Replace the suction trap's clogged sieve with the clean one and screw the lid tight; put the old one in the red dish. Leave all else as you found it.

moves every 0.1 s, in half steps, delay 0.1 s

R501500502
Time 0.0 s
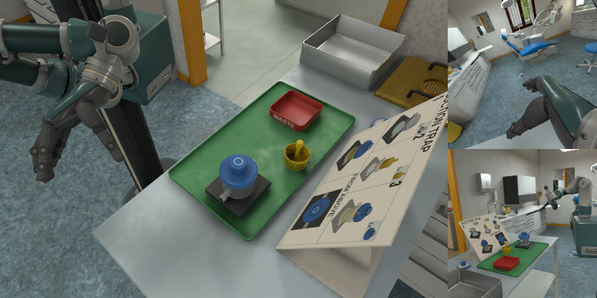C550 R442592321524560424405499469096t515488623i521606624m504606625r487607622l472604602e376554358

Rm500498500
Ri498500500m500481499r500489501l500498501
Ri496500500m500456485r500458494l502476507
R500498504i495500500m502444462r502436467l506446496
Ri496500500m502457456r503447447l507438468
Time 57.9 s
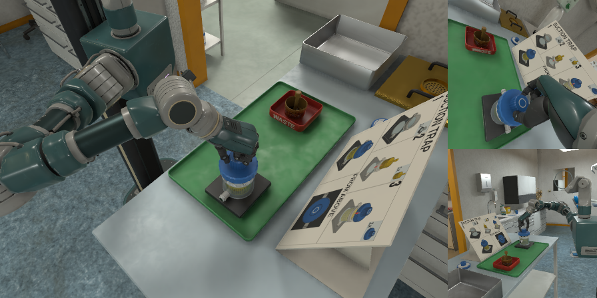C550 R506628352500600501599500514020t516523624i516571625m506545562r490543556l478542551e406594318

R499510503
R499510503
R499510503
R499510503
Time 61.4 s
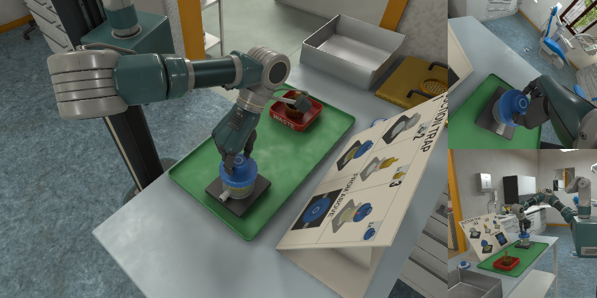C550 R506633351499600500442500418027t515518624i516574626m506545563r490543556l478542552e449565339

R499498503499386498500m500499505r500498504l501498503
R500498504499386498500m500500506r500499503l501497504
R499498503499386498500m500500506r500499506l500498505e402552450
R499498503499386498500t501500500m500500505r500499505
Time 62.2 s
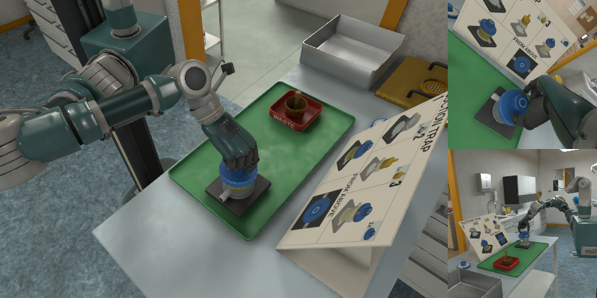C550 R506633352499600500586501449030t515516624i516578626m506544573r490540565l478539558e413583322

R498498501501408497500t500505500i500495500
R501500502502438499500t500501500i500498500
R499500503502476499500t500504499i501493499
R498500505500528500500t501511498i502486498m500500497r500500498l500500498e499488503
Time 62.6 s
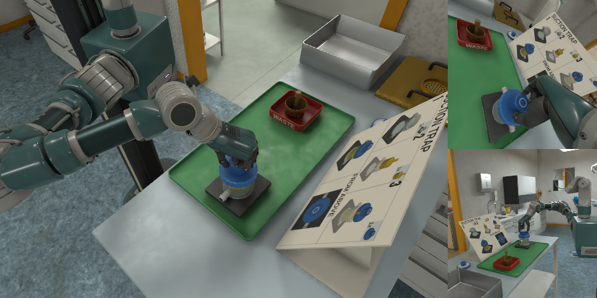C550 R506633352500600500600500509024t515520625i515575626m506543574r490540566l479539559e406593319

R499498503500570500500t501518496i502481496r500500497
R499498503501594502500t502517496i502481495m500500497l501500497
R499500503503602501500t502518496i502480495m500500497r500500497e554458510
R499500503500608500500t502515496i502482495m500500497r500500497l501501497
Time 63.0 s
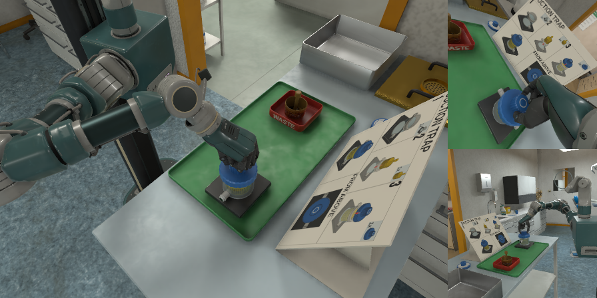C550 R506633352499600500596501471021t515522624i515573626m506544571r490540563l479539557e409588320

R499500503500612500500t502515497i502483496m500500497
R499500503499614503500t502514497i502484496m500500497r500500497l500500498e601428542
R499500503499616503500m500500497r500500497l500500498e600426554
R499500503499618503500
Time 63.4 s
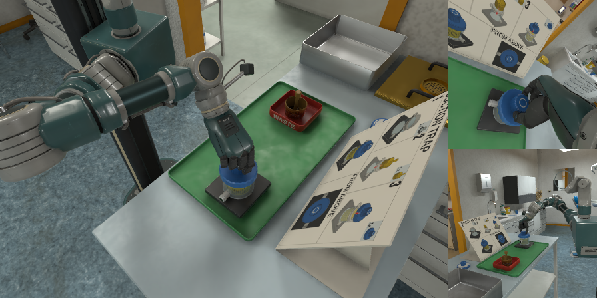C550 R506633352500600501547501412021t515522624i515572625m506544568r491540560l479540555e426576325

R499500503501618502500m500500497r500501498l500501498e589464550
R499500503501616502500
R498500501501616502500
R498500501501616502500t501516496m500501499r499501499l500501499e557500526
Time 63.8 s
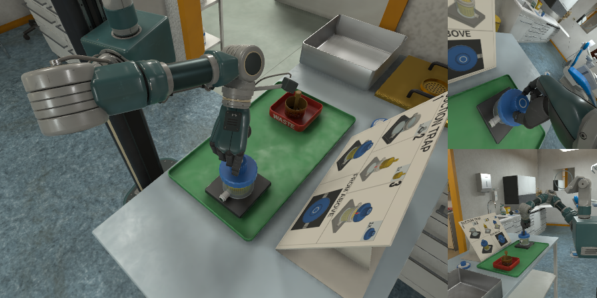C550 R506633351501600500466501406021t516522624i515572625m506544564r491540558l479541552e444567336

R498500501501614502500
R499500503501596502500t501509498i501492498
R499500503501558502500t500501500i500499500m500499500r501500501l500499500
R498498501501524502500t501499500i500501500r501499501
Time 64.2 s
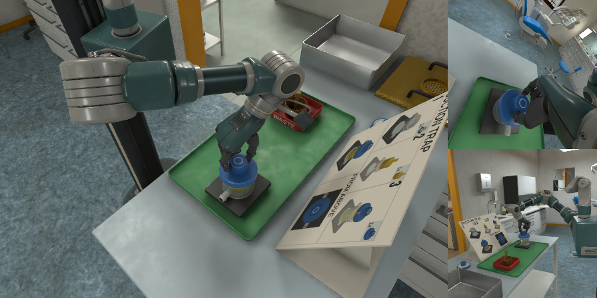C550 R506633351500600500409500457022t515521624i515572625m506545563r490541557l478542551e453568339

Rt501499500i500502500
R499500503t501499500i500502500
Rt501498500i500503500
Rt501498500
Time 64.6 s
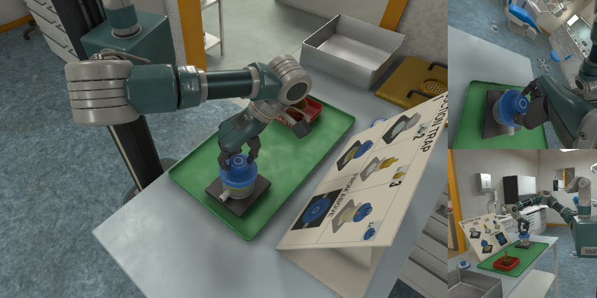C550 R506633351499600500405500467027t515518624i515575625m506544563r491540558l478540552e454568339

Rt501498500
Rm500500503r500500502l501500502
R500498504t500499500i500501500m500500506r499500504l500500503
Rm500501507r499499504l500499503
Rt499500500m500500506r499501504l500499505
Rm500500505r500501503
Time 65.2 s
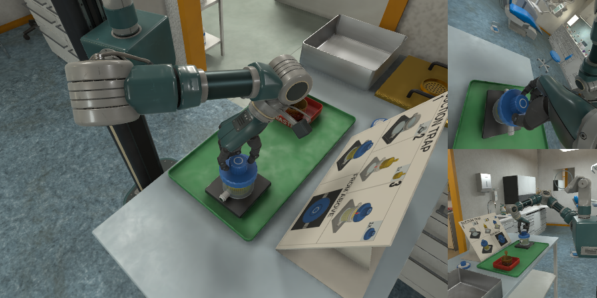C550 R506633351499600500406500467029t516516624i515577625m506543568r490540561l478540554e454568339

Rm500500504r500501503l501500504
R499500503499496498500r500500502
R499500503499460498500r500500502e492494502
R497498504499416498500
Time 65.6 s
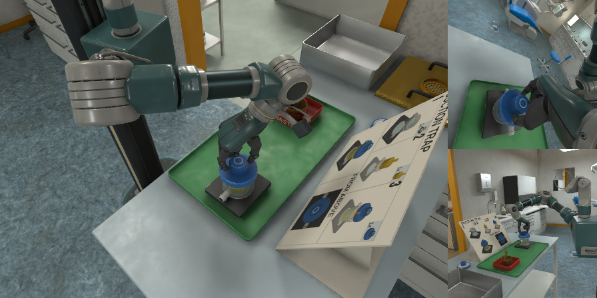C550 R506633351500600500406500466029t515516624i515577625m506544574r490541565l479539559e454568339

R498496505497390499500r500500501
R498498505497386499500e456496479
R499500503498386501500
R499498503500386500500
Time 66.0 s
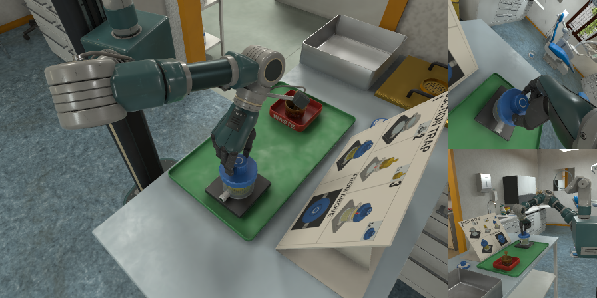C550 R506633352500600500450500414029t515516624i515577625m506544574r490541566l479539559e448567337

R499498503499386498500e416526456
R497498504499386498500
R498498505499386498500
R499500503499388498500e398568454
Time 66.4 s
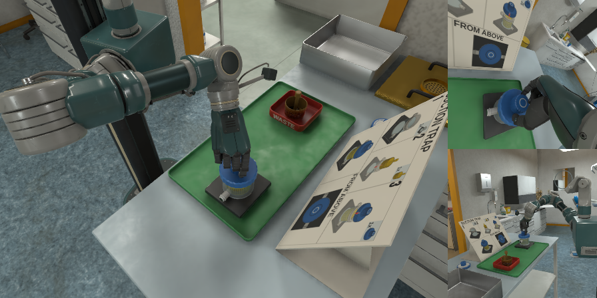C550 R506633352499600500530501405029t515516624i515577625m506544574r490541566l479539559e431572328

R498500501499388498500
R499500503499390498500t500502500i500499500
R499500503499396498500t500505500i500496500
R499500503500402500500e450552489
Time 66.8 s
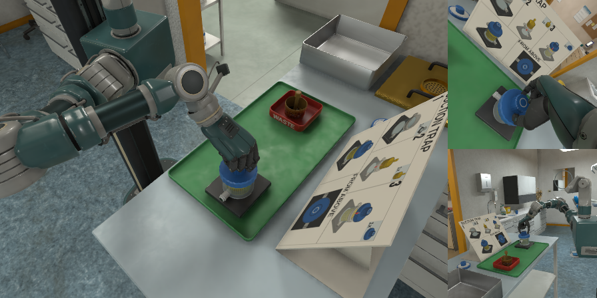C550 R506633352499600499590500456029t515517624i515577625m506544574r490541566l479539559e412586320

R501498502502420499500t500504500i500496500
R501498502504452498500t500501500i500499500
R499500503502496499500t501506499i501493499m500500499r500500499l500500499
R497500504501546502500t500514497i501486497m500500497r500500497l500500497
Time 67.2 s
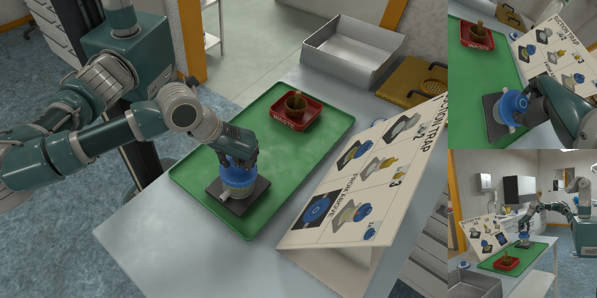C550 R506633352500600500599500510023t516521624i515574625m506544574r490541566l479539559e406594319

R499500503501582502500t501519496i502481496
R499500503500598500500t502517496m500500497r500500497e539448512
R499500503500604500500t502518496i502480495m500500497r500500497l501501498
R499500503500608500500m500500497l501501498
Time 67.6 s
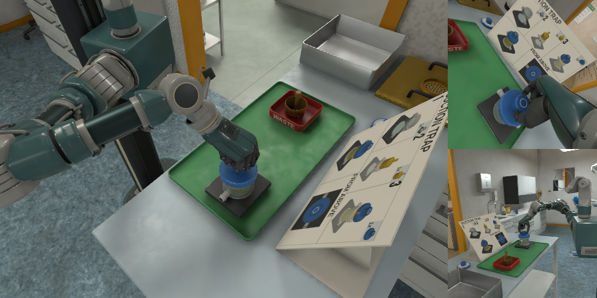C550 R506633352500600500593500463020t514524624i515572625m506544571r490540563l479540557e410588320

R499500503501612502500t502517496m500500497r500500497l501501498e594426539
R499500503501614502500t502516496i502482496m500500497r500500497l500500498
R499500503501616502500t502515496i502483496m500500497l500500498e600442549
R498500501501616502500t501514497i502484497m500500497r500501497l500500498
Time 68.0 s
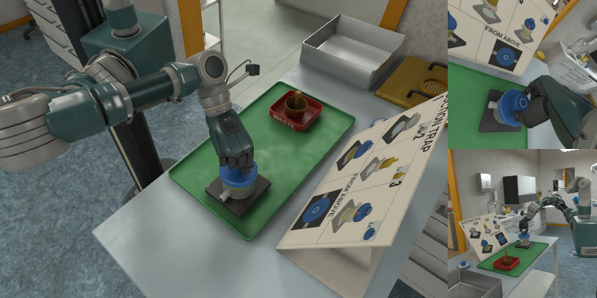C550 R506633352500600500539500408020t515524624i515572625m507544567r490541560l479541554e429573327

R497500504501614502500m500500497l500501498
R497500504501614502500t501514497i502485497e572488538
R496500502501614502500t501513497m500501498r499501499
R497500504501614502500t500512497i501487497l500501499
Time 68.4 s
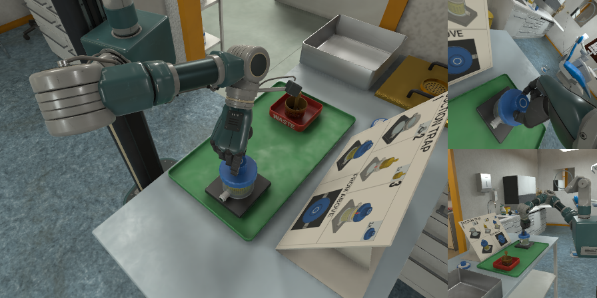C550 R506633352500600500458500409020t516523624i515572625m507544564r490541557l479541552e446567336

R498500501501612502500t500510498i501489498e536508514
R499500503500580500500t500505499i500496499r501500500
R497500504500538500500t500501500i500501500m500499501l500499501
R497500504502478499500t501499500i500502500
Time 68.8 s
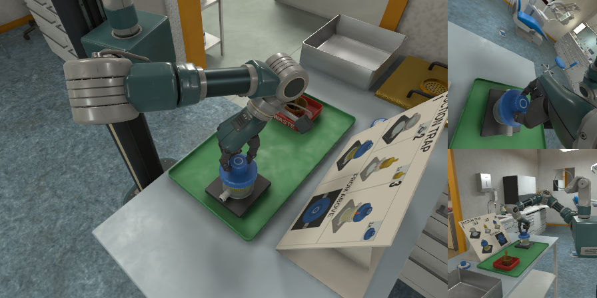C550 R506633351499600500408499462021t515522624i516572625m507545563r490542556l478542551e454567340

R499500503499424498500t500499500i500502500
R498500505499392498500t500499500i500503500e467494487
R498498505499384498500t499497500i500504500
R499498503499384498500
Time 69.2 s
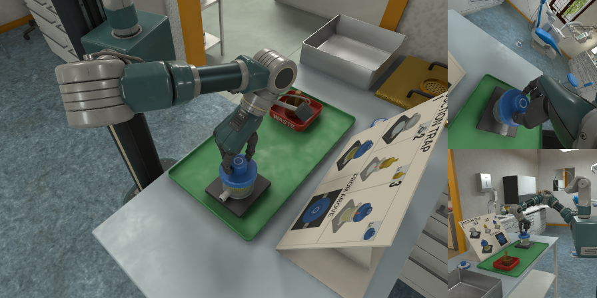C550 R506634352500600500430500428025t517519624i515575625m507544564r491542557l478541552e451567338

R501498502497384499500t499497500i500501500m500500503r499499502l500500502e431510463
R500498504497386499500m500500506r499499504l501498503
R500498504499386498500m500500506l501498503
R499498503499386498500m500500506r500499506l500499502e398554450
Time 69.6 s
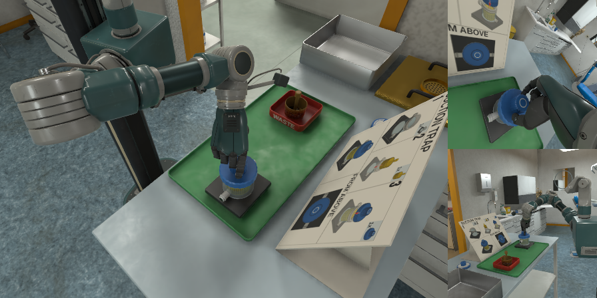C550 R506634352499600500507500400029t516517624i515577625m507544566r490541559l478541553e437569331

R498498501499386498500m500500505l500500502
R497498504499388498500r500500504
R499500503499390498500t500501500m500500502r500500503l501500504e409578469
R499500503499394498500t500505500i500496500
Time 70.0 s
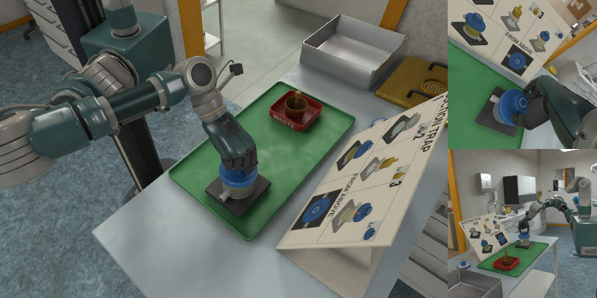C550 R506634352499600500578501437029t515517624i515577625m507544573r490540564l478539556e417582322

R499498503501400497500r500500501
R501498502501416497500t499505500i499496500
R501498502502448499500t500501500i500498500
R499498503502476499500t500507499i501493499m500500499r500500498l500500499
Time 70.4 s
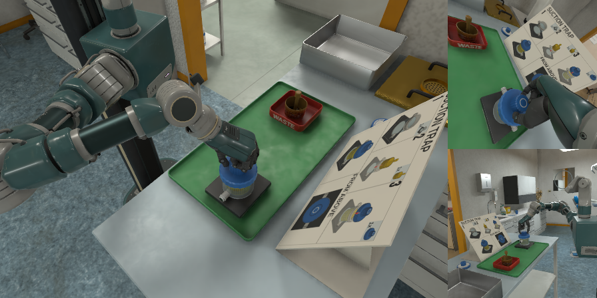C550 R506634352500600499600500503024t516520624i515575625m507544574r490540566l479539559e406594319

Rt501515497i502486497m500500497r500500497l500500497
R499500503t501519495i502482495
Ri502483496m500500497r500500497
Rt501520495i502481495m500500497r500500497l501501498
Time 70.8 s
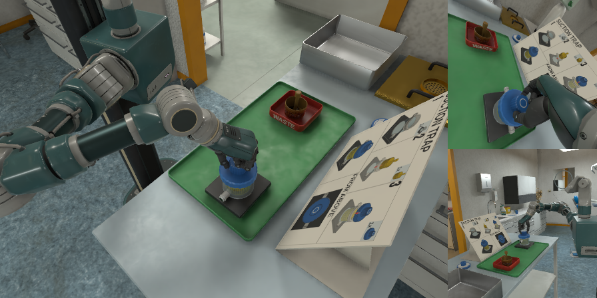C550 R506634352500600500599500513020t515522624i515572625m507544571r490540563l479539557e406595318

R499498503500514500500m500500497l501501498
R499498503501550502500m500500497r500500497l501501498e503478505
R499500503501582502500t502520495i502482496m500500497r500500497l500500498
R499500503498596501500
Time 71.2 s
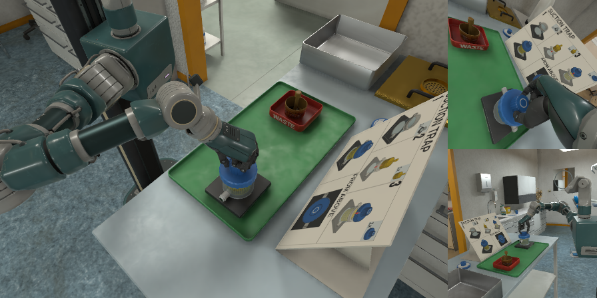C550 R506634352499600501600501490020t515523624i515572625m507544567r490540560l479540555e406593319

R499500503500602500500t502519495m500500497r500501497l500500498
R501500502500608500500e579426526
R501500502501612502500t502517496m500501498l500501498
R499500503501614502500e601428547
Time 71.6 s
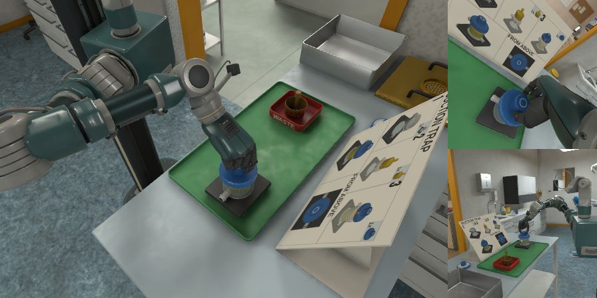C550 R506634352500600500567500425020t516523624i516572625m507544564r490541557l479541552e418581322

R499500503501616502500t501517496i501483496m500501499r499501499
R499500503501616502500t501516496i502484496l500501499
R499500503501614502500i501485497r500502499e586474545
R497500504501614502500t500515497i502486497
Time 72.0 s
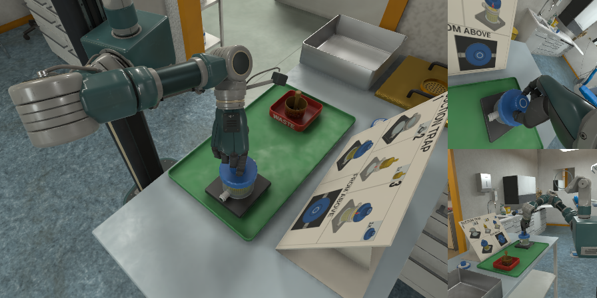C550 R506634352500600500490500401021t516523624i515572625m507545563r490542556l478542551e438569332

R497500504501614502500
R496502502501614502500t500514497e551506522
R496500502500612500500t500513497i501487497
R499500503500584500500t500506499i500495499
